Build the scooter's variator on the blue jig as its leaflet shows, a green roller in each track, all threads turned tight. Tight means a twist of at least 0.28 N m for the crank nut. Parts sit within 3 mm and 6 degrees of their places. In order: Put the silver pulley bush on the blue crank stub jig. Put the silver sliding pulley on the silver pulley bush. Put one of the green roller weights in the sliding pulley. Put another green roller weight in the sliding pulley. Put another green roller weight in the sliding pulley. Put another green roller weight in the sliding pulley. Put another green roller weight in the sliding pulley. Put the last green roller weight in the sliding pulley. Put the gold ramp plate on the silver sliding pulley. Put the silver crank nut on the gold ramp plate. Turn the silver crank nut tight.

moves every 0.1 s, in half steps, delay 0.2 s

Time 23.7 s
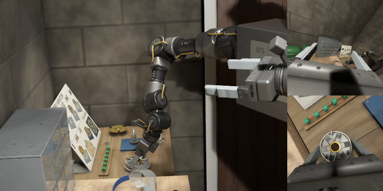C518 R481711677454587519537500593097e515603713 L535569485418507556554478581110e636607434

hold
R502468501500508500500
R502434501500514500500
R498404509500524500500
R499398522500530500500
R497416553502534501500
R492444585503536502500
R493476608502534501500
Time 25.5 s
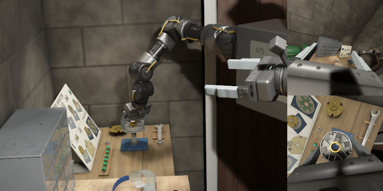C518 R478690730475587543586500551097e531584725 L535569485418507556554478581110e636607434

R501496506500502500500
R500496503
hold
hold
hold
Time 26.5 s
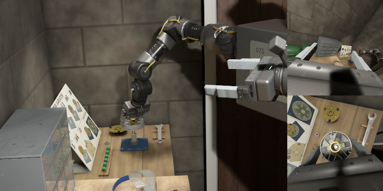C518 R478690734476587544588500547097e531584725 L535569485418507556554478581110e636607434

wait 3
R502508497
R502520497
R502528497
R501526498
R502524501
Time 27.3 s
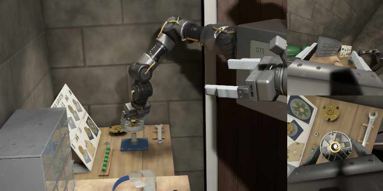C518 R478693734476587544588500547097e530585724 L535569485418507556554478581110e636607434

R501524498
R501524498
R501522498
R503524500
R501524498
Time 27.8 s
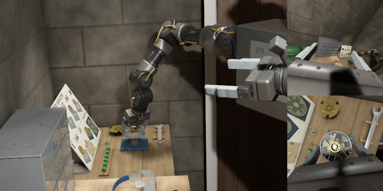C518 R478699734477587544588500547097e527588722 L535569485418507556554478582110e636607434

R501524498
R501520498
R503512500
hold
hold
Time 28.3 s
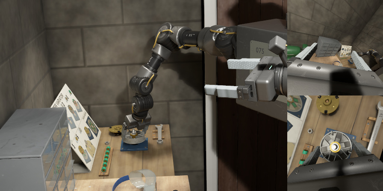C518 R478706734476587544588500547097e524591720 L535569485418507556554478582110e636607434

hold
R501500498500500500513
hold
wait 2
R500496500
R499472502500498500500
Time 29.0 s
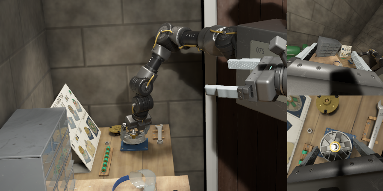C518 R478706734476587544588500547110e523592720 L535569485418507556554478581110e636607434

R497446500500494500460
R496436499502482501460
R491448493502470504460
R477470487502462504460
R462488481502462504460
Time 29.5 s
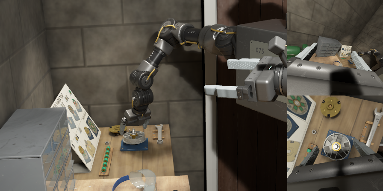C518 R477696734473586543584500554100e530585724 L535569485418507556554478581110e636607434

R451502475502462504460
R448508472502462504460
R449510471502460504473
R450508469502460504500
R452506471502462504500
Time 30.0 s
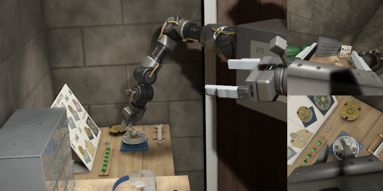C518 R467695728457584532562501579028e530585724 L535569485418507556554478581110e636607434

R452508471502462504500
R455514473502462504500
R462520478502462504500
R466528482502462504500
R471534485502462504500
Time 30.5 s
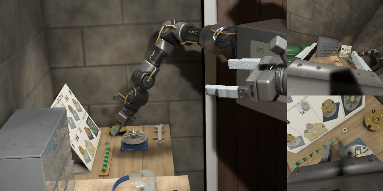C518 R456697722447583519535501594022e527588723 L535569485418507556554478581110e636607434

R479536491502466504500
R486532495500472503500
R492522497500482503500
R497510498499492502500
hold
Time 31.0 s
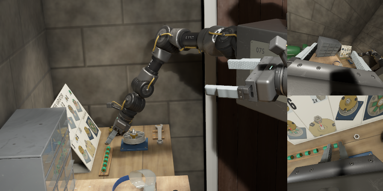C518 R450705718441581504506500600022e523594719 L535569485418507556554478581110e636607434

R500498500500500500500
hold
hold
hold
hold
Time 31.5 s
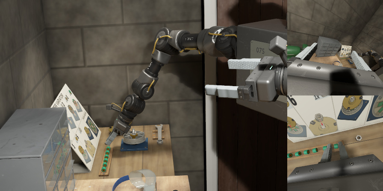C518 R449706718441581501502500600022e522596719 L535569485418507556554478581110e636607434

hold
hold
R500500503
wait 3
R496510499500510500500
R490520500500518500500
R491524498500514500500
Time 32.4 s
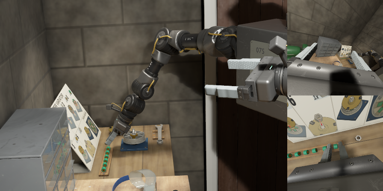C518 R449706719441581502503500600022e522596719 L535569485418507556554478581110e636607434

R494522501500506500477
R499514502
R500508500
hold
hold
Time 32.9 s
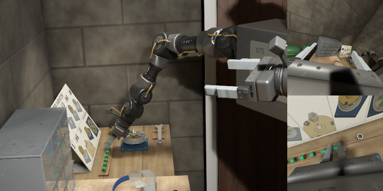C518 R447711719441581506511500599013e519600716 L535569485418507556554478581110e636607434

hold
hold
hold
R502466501500506500500
R505428504500514497500
R515400517500524497500
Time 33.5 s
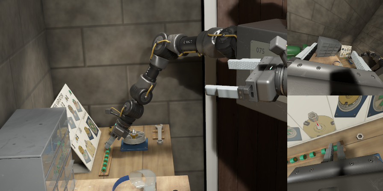C518 R447711718441581507511500599012e519600716 L535569485418507556554478581110e636607434

R534402528500530497500
R559432551498532499500
R579470568498532499500
R589502578500530497500
R579516571500528497500
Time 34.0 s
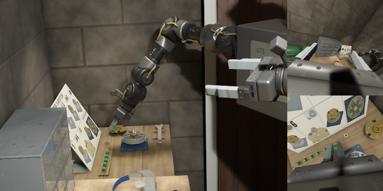C518 R456691726445582519533500594012e529585724 L535569484418507556554478581110e636607434

R553528549500522497500
R526534522498516499500
R506528505500508500500
R502516501501504498500
hold
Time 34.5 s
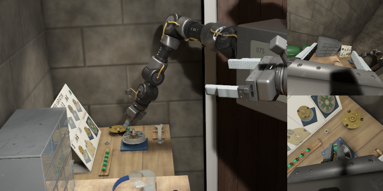C518 R470697738451583528551501586012e532582725 L535569485418507556554478581110e636607434

R501500498
R503500500
hold
hold
hold
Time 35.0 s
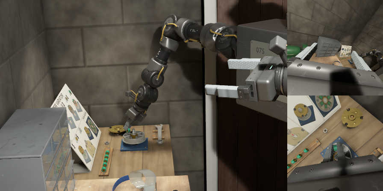C518 R470698738452583529551500586012e531583725 L535569485418507556554478582110e636607434

R500508500500502500500
R501516498500504500500
R501520498
R500518500
R500512500
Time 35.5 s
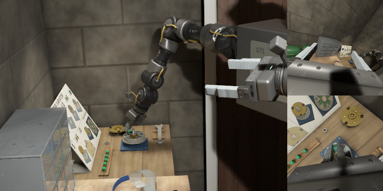C518 R470700738452583530553500585012e530584724 L535569485418507556554478581110e636607434

hold
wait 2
R500500500500500500510
hold
R498482496500496500500
R496450495499490502500
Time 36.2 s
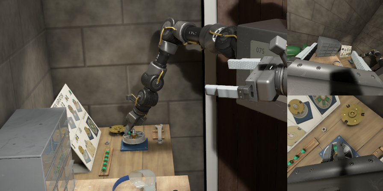C518 R470702738452583530553500585012e529586724 L535569485418507556554478581110e636607434

R482442471500480503500
R460468437500470503500
R441498404500462500500
R433514393500460500500
R431526399502460501500
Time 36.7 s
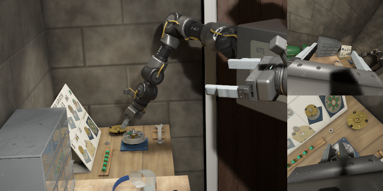C518 R467694732448582524542500591022e532581725 L536569485418507556554478581110e636607434

R438540414500460503500
R451548439499466502500
R470548470499474502500
R485536491500484500500
R494520498
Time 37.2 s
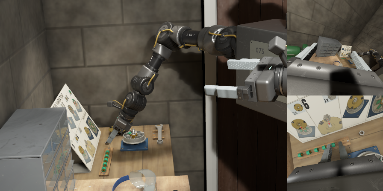C518 R450703709442582504507500600022e522594719 L535569485418507556554478581110e636607434

hold
hold
hold
hold
R496512499
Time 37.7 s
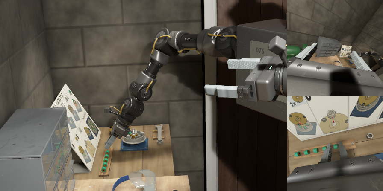C518 R449706708442582501502500600022e521596718 L535569485418507556554478581110e636607434

R492522497
R492526497
R497520500
R500512500
hold
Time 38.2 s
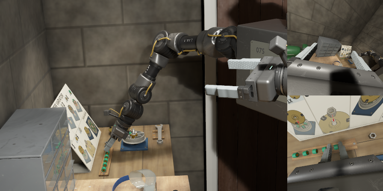C518 R448710708442582501502500600022e520599717 L535569485418507556554478581110e636607434

hold
R500498500500500500477
R500500500
hold
hold
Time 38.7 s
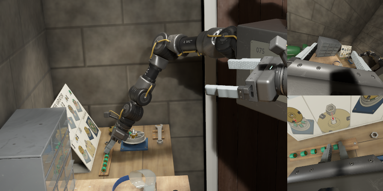C518 R448711708442582501502500600014e519600716 L535569485418507556554478581110e636607434

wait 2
R500470500500494500500
R500438500500488500500
R505410504500478500500
R519408512500472500500
R537428534500468500500e551438532 Le500500500
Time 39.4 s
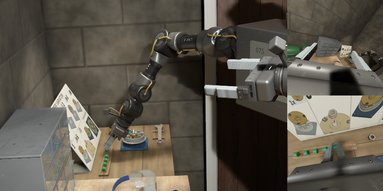C518 R447704708442582498497500600012e523593720 L535569485418507556554478581110e636607434

R558460555500468497500
R570484569498470499500
R574498575500470497500
R569512568500472500500
R558522555500472500500
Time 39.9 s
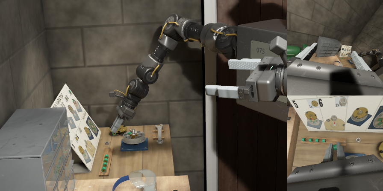C518 R458691717445582485474500596012e532582725 L535569485418507556554478581110e636607434

R539530535500478500500
R516530515501486498500
R503524502
R500514500500498500500
hold
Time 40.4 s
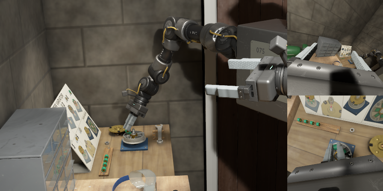C518 R470697729450583474454500589012e531586725 L535569485418507556554478581110e636607434

hold
hold
hold
hold
R498508503500508500500
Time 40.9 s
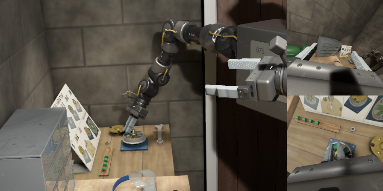C518 R470698729450583474454500589012e530586724 L535569485418507556554478581110e636607434

R496514505500516500500
R498520503500516500500
R499518502
R500514500
R500508503
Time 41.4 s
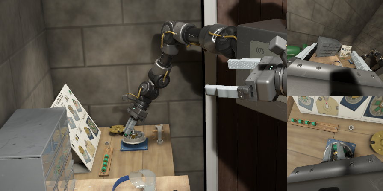C518 R470701729448582478461500592012e529589724 L535569485418507556554478581110e636607434

hold
hold
hold
R500500500500500500510
hold
R500494500
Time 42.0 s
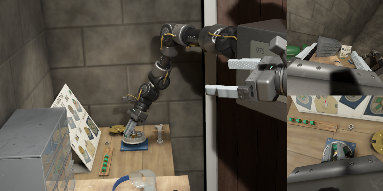C518 R470702730448583478461500592012e529590723 L535569485418507556554478581110e636607434

R498468499500504500500
R495444494500508500500
R481450465500516500500
R465478430500522500500
R451500409500524500500
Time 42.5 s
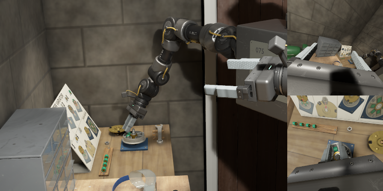C518 R468695728447582481467500594022e533582726 L535569485418507556554478581110e636607434

R446510406500524500500
R447514408500524500500
R450516411500526500500
R455530425500526500500
R458544443499524502500
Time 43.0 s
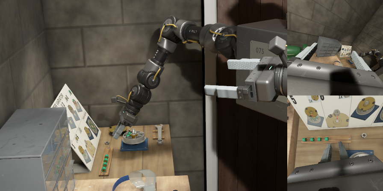C518 R457696707444582492485500599022e530585724 L535569485418507556554478582110e636607434

R468548470502518501500
R479540489500512500500
R491524498500506500500
R499510502
hold
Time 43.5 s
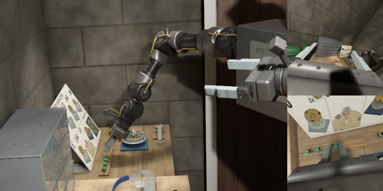C518 R448706697443582501501500600022e520597717 L535569485418507556554478582110e636607434

hold
R500500500
R499500502500502500500
hold
R500500500
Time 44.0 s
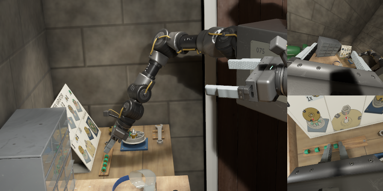C518 R449706697443582501502500600022e519597717 L535569485418507556554478581110e636607434

hold
R497506498500496500500
R491516498500490500500
R490524497500488500500
R494524498
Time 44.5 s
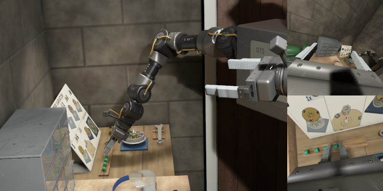C518 R448708697443582500500500600022e519599716 L535569485418507556554478581110e636607434

R498516499
Re492502494
R501502498
hold
R502502501500500500477
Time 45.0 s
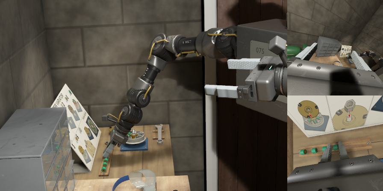C518 R447711697443582498496500600022e517601714 L535569485418507556554478581110e636607434

hold
hold
hold
R500500500
hold
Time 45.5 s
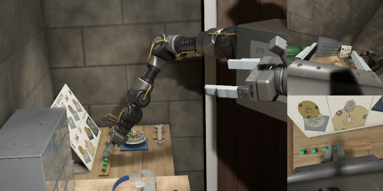C518 R447711697443582498496500600012e517601714 L535569485418507556554478581110e636607434

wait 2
R502480501500510500500
R500458503500522500500
R499446504500532500500
R501448506500538500500
R501452506500540500500
R504456508501540498500
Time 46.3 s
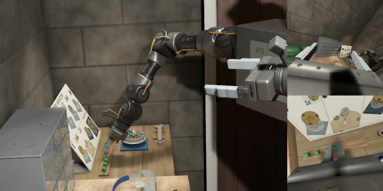C518 R447704698443582507512500599012e519596717 L535569485418507556554478581110e636607434

R509462512501540498500
R512466517500540500500
R519472522500540500500
R523478526500540500500
R530486530501540498500
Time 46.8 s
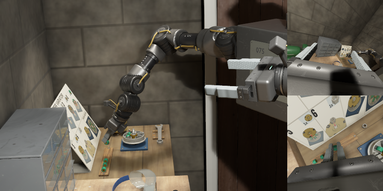C518 R449694700448582524542500591012e519594717 L535569485418507556554478582110e636607434

R532494534501540498500
R535498537500540500500
R539500538500540500500
R541502539498540499500
R541502539500540497500
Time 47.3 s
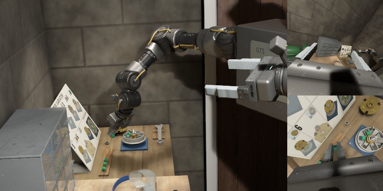C518 R457691709460582541573501569012e518594716 L535569485418507556554478581110e636607434

R540500536501540498500
R540500536501540498500
R540500536500540500500
R542500537500540500500
R540502536500540500500
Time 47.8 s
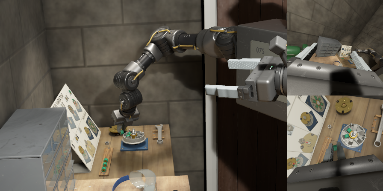C518 R466691717475582551590500543012e517594715 L535569485418507556554478582110e636607434

R536506532501540498500
R530514526501540498500
R524522518500538500500
R515526509500534500500
R509528505498528499500
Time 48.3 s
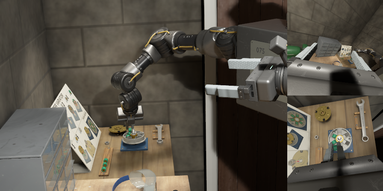C518 R475692726494582557600500509012e515596714 L535569485418507556554478582110e636607434

R504520501498518499500
R503512500500510500500
hold
hold
hold
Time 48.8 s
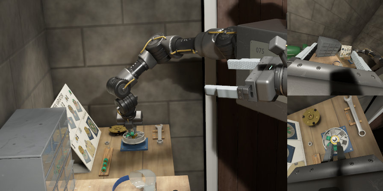C518 R477698727507583556599500488012e512601710 L535569485418507556554478582110e636607434

R503508500500494500500
R504514498500490500500e498498499
R504518498500490500500
R500516497
R500512500
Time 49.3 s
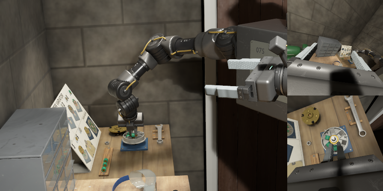C518 R478700727505582557600500492012e512601710 L535569485418507556554478581110e636607434

R502506501
hold
hold
R500500500500500500510
hold
R501496498
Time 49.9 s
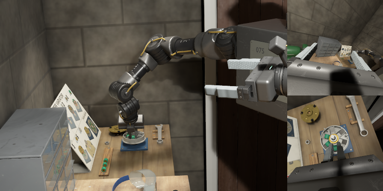C518 R478702727504583556600500493012e511601710 L535569485418507556554478581110e636607434

R498476499500492500500
R497456500500484500500
R492452494500472500500
R488464486500464500500
R478484473500460500500
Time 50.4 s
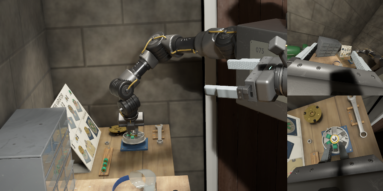C518 R478698727501583556600500499022e513598712 L535569485418507556554478581110e636607434

R471498465500460500500
R466506456500458500500
R466506456500458500500
R469504456500460500500
R470504457500460500500
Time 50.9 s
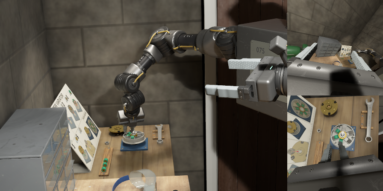C518 R471694719480582553594500535022e516595715 L535569485418507556554478581110e636607434

R469504456500458500500
R469506456500460500500
R467506454499460502500
R470506454499458502500
R470504454499458502500
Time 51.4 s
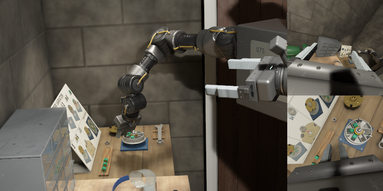C518 R464695709465582545578499563022e517595715 L535569485418507556554478581110e636607434

R471504455500458500500
R470504454500458500500
R470508457500460500500
R472512461499460502500
R476518469499458502500
